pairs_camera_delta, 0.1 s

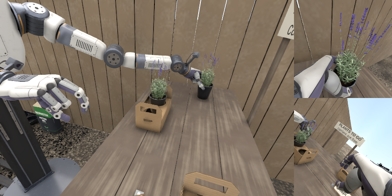R -180 34 360, 52 73 44, 85 -48 -22, 46, tips 15 17 124, 24 78 125, 6 77 125, -10 40 66, -22 39 60. L 334 -75 846, 60 80 4, -50 41 -76, 76, tips 14 -4 124, 24 -96 125, 6 -94 125, -9 -40 60, -21 -40 55. Base. Camera 1241, 2 -87 -48

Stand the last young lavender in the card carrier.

R: position x=-1 y=+0 z=+0 grip=+1 thumb thumb_x=+0 thumb_y=+0 thumb_z=+0 index index_x=+0 index_y=+0 index_z=+0 middle middle_x=+0 middle_y=+0 middle_z=-1 ring ring_x=+0 ring_y=+0 ring_z=+0 little little_x=+1 little_y=+0 little_z=+0 | L: position x=-7 y=-31 z=-17 rotation rx=+0.0 ry=+0.1 rz=-0.1 grip=-15 thumb thumb_x=+2 thumb_y=-17 thumb_z=+0 index index_x=-1 index_y=+9 index_z=+1 middle middle_x=+0 middle_y=+9 middle_z=+0 ring ring_x=+0 ring_y=-1 ring_z=-3 little little_x=+0 little_y=+0 little_z=-2 | base forward=+0 left=+0 turn_left=+0.0
